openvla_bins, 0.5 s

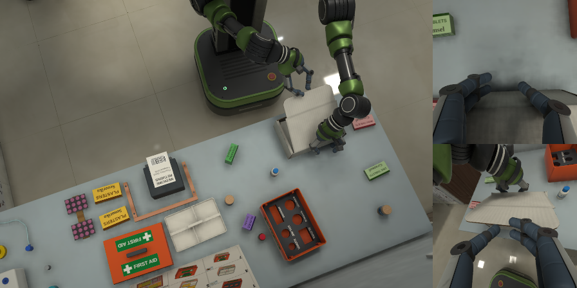R 299 -190 1348, 49 68 54, -81 58 0, 15, tips 0 -17 146, 12 15 147, -12 15 147. L 399 19 1427, 12 55 83, -97 24 -1, 44, tips 0 31 146, 12 -30 146, -12 -30 147. Base. Camera 2238, 0 -27 -96

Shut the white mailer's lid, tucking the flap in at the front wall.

126 131 138 99 132 117 30 128 128 127 128 128 128 128 128 128 127 126 129 128 128 130 90 128 128 128 128 128 128 128 128 128 128 128 128
